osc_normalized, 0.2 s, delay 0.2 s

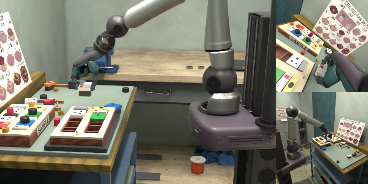R 513 -84 127, 0 0 -100, 97 -24 0, 24, tips 15 20 124, 15 74 125, 7 45 63, -10 42 56, -22 41 51. Base. Camera 509 1387 547, -12 -95 -29, -99 12 0

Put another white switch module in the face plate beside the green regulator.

[-0.046, 0.282, 0.002, 0.013, -0.003, 0.014, 0.81, 0.000, 0.000, 0.000, 0.000, 0.000, 0.000, 0.000, 0.000, 0.000, 0.000, 0.000, 0.000, 0.000, 0.000, 0.000, 0.000, 0.000, 0.000]
